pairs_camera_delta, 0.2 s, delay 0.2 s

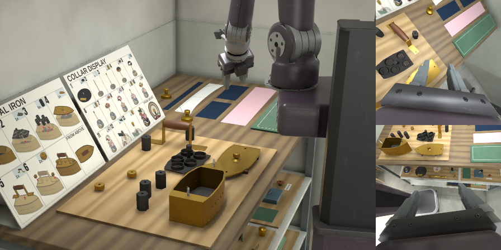R 567 -108 1759, -68 64 35, 14 -36 92, 94. L 141 -134 1823, 1 56 83, 93 -31 19, 44. Base. Camera 818, 1 -93 -37

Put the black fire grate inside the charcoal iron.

R: position x=+0 y=+0 z=+1 | L: position x=-39 y=+48 z=+6 rotation rx=-17.8 ry=-15.9 rz=-1.1
